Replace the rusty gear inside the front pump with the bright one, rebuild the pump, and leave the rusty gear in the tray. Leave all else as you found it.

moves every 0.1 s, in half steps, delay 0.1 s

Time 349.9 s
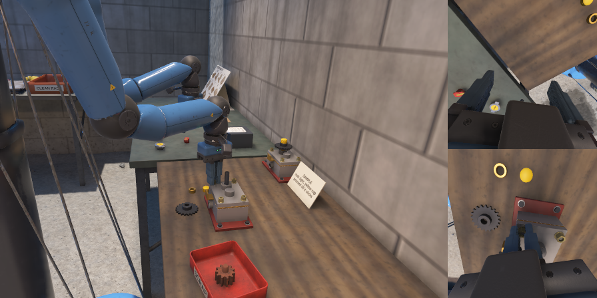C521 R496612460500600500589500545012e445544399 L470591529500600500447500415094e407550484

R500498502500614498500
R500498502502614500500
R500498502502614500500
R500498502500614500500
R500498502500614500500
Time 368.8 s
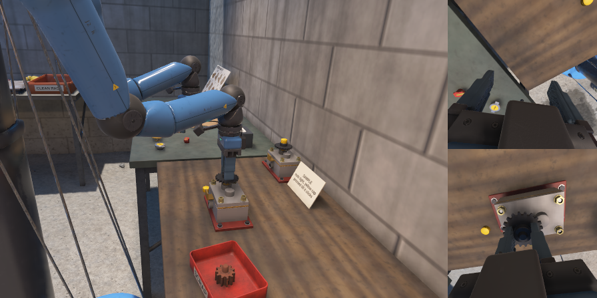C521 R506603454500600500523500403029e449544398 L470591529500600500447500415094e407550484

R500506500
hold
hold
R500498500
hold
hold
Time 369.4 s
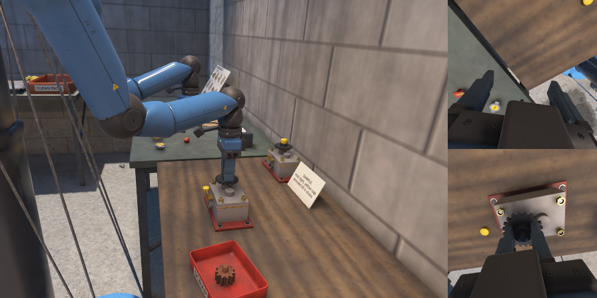C521 R506604454500600500523500403029e449544398 L470591529500600500447500415094e407550484

hold
R500500500500500500515
hold
hold
hold
hold
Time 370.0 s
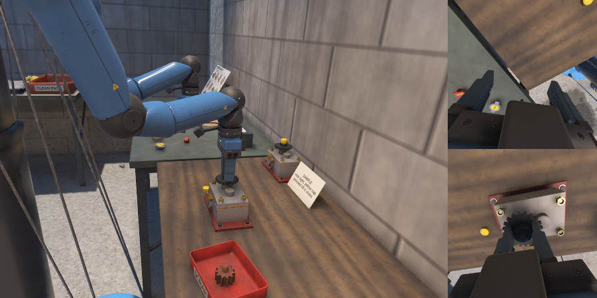C521 R506604454500600500523500403040e449543398 L470591529500600500447500415094e407550484

hold
R498492500
R498476500
R495462503
R490458516
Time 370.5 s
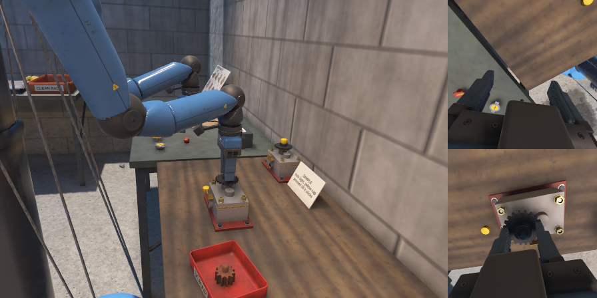C521 R506602454500600500523500403044e449544398 L470591529500600500447500415094e407550484

R478470534500500500494
R461496561
R453526577
R453548579
R455562572502500500500
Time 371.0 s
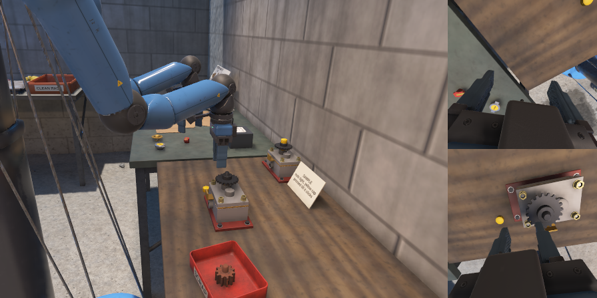C521 R498598466500600499522499403044e448542404 L470591529500600500447500415094e407550484

R461574561
R473578545
R486566524
R494544507
R498520500
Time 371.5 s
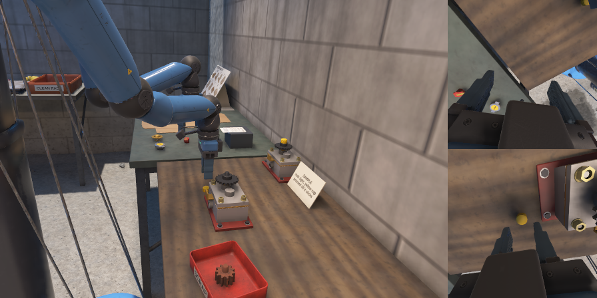C521 R489617480500600499523499403038e449537415 L470591529500600500447500415094e407550484

hold
hold
R500518498
R502536499
R502540500
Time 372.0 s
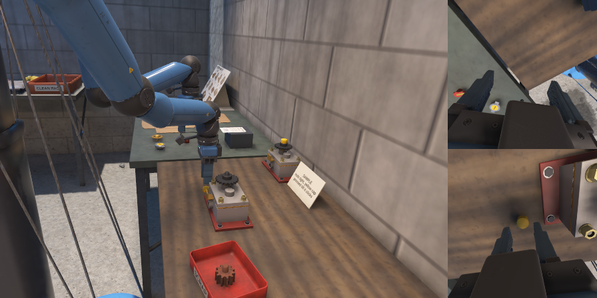C521 R489621480500600500522500403038e450536416 L470591529500600500447500415094e407550484

R500538500
R500528500
R500516500
R500506500
hold
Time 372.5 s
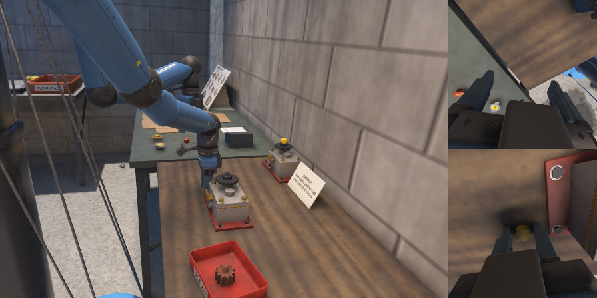C521 R489630480500600500522500403038e453532421 L470591529500600500447500415094e407550484

hold
R500500500500500500462
hold
hold
hold
hold
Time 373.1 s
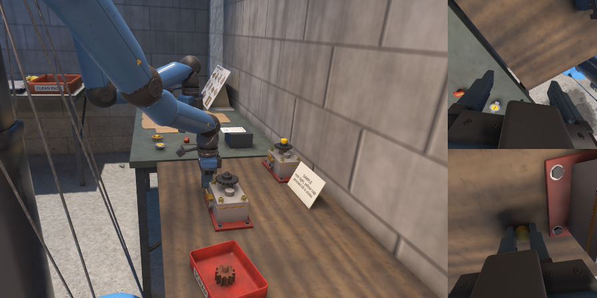C521 R489630480500600500522500403023e453532421 L470591529500600500447500415094e407550484

hold
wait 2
R500478500
R503454497
R508430485
R515412473
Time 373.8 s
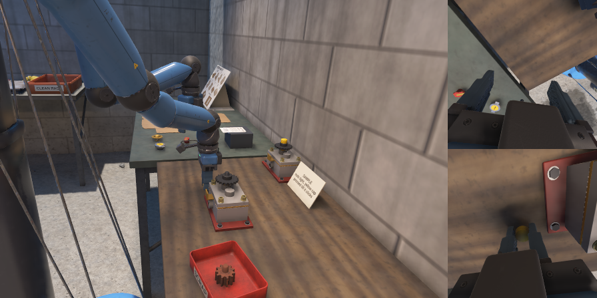C521 R490625480500600500523500403023e451535417 L470591529500600500447500415094e407550484

R524408456
R531416446
R537426437
R543434430
R545450428
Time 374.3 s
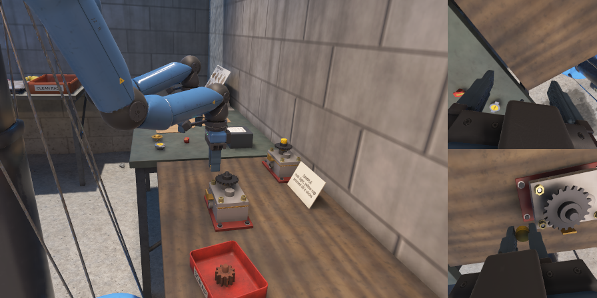C521 R497603468500600501523501403023e448542404 L470591529500600500447500415094e407550484

R542466432
R527490453
R514510476
R504512491
hold
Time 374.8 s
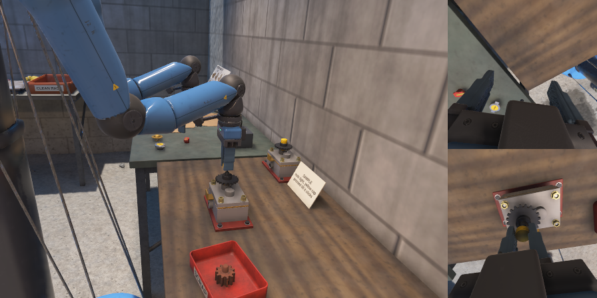C521 R505596454500600500523500403023e449544398 L470591529500600500447500415094e407550484

hold
hold
hold
R502500500
R501502502500500502500
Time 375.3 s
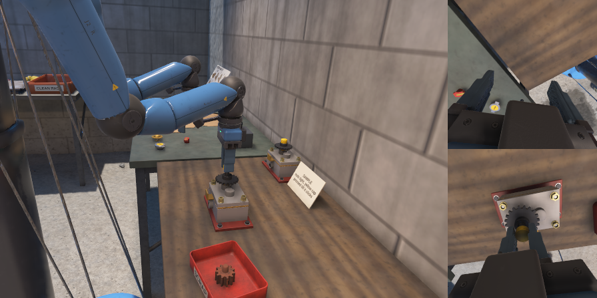C521 R506597454500600500523500403023e448544398 L470591529500600500447500415094e407550484

R500504502
R498508500
R499510498
R500508498
R500506500
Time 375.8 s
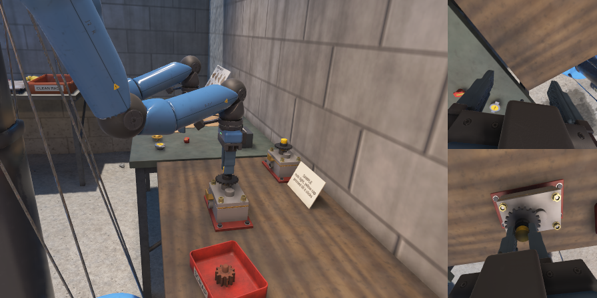C521 R506599454499600500523500403023e449543398 L470591529500600500447500415094e407550484

R500508500
R500508500
R500508500
hold
hold
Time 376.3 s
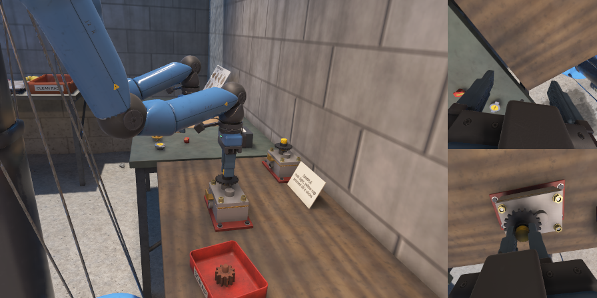C521 R506601454499600500522500403023e449543398 L470591529500600500447500415094e407550484

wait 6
R500506500
R500512500
R500518500
R500522500
R500526500
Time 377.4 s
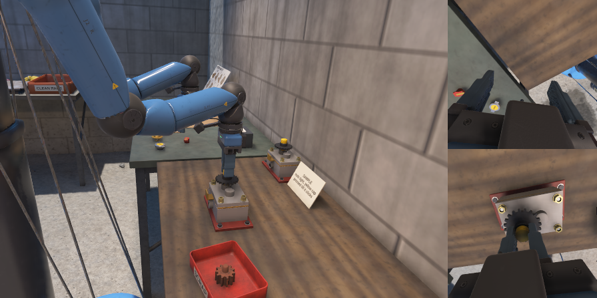C521 R506601454500600500522500403023e449543398 L470591529501600500447501415094e407550484

hold
R500518500
R500510500
R500502500
R500498500
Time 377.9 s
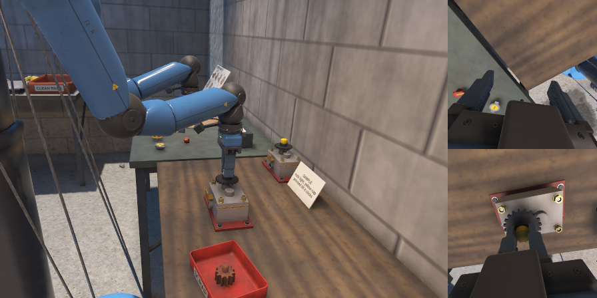C521 R506601454499600500522500403023e449543398 L470591529500600500447500415094e407550484

R500496500
hold
hold
R500496500500500500515
hold
hold
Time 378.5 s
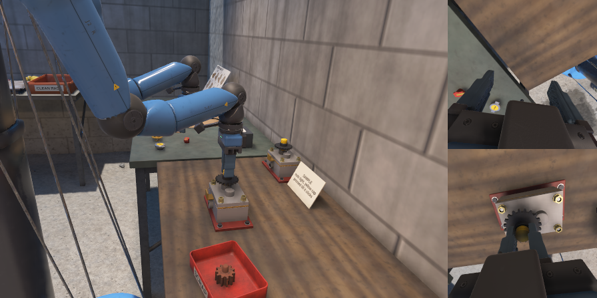C521 R506601454499600500523500403023e449543398 L470591529500600500447500415094e407550484

hold
hold
hold
R499490498
R499472498
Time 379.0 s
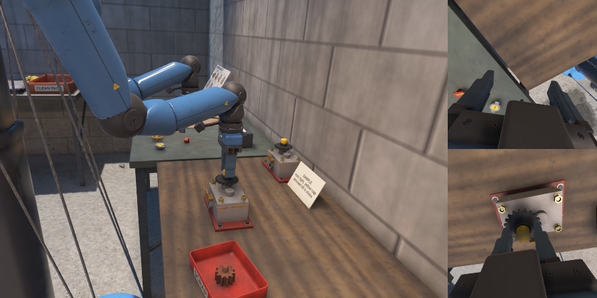C521 R506600454499600500523500403038e449543398 L470591529500600500447500415094e407550484

R503456480500500500540
R509446451500500500540
R514448423500500500540
R518458406500500498528
R520472398
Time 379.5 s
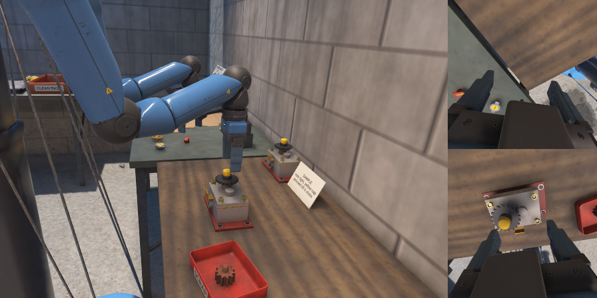C521 R508588441500600500523500403088e448545394 L470591529500600500447500415094e407550484

R520482398
R516494411
R512508439
R506514464
hold
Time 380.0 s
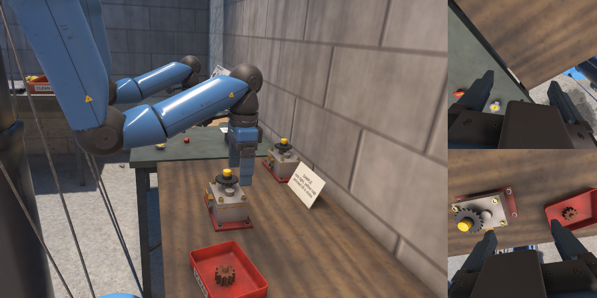C521 R512586419500600501523501403094e444547384 L470591529500600500447500415094e407550484

hold
R500500500
hold
hold
hold
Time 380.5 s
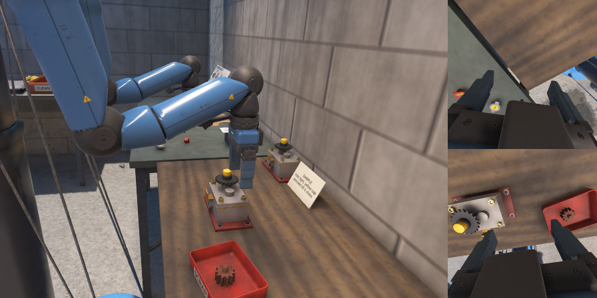C521 R512586418500600500523500403094e443548384 L470591529500600500447500415094e407550484

R500500500
hold
hold
hold
hold
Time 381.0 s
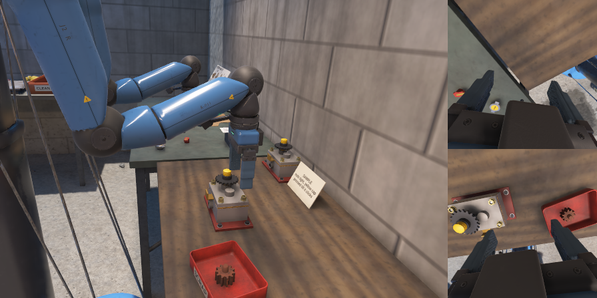C521 R513586418500600500522500403094e443548384 L470591529500600500447500415094e407550484

done
